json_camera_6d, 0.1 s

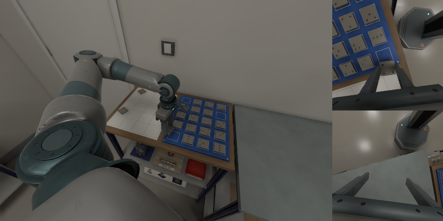R 571 221 240, 0 71 70, -72 -48 49, 128. L 7 93 645, -1 71 71, -49 61 -62, 49. Base. Head 44 44. Camera 578, 0 -71 -70
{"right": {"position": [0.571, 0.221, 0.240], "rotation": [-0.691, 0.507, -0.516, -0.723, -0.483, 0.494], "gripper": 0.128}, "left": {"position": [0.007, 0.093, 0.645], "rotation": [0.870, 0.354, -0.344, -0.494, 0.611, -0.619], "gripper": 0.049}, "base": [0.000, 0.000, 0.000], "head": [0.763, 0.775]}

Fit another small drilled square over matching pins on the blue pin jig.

{"right": {"position": [0.570, 0.221, 0.240], "rotation": [-0.691, 0.508, -0.515, -0.723, -0.484, 0.493], "gripper": 0.128}, "left": {"position": [0.037, 0.107, 0.644], "rotation": [0.936, 0.249, -0.249, -0.352, 0.659, -0.665], "gripper": 0.040}, "base": [0.000, 0.000, 0.000], "head": [0.762, 0.774]}
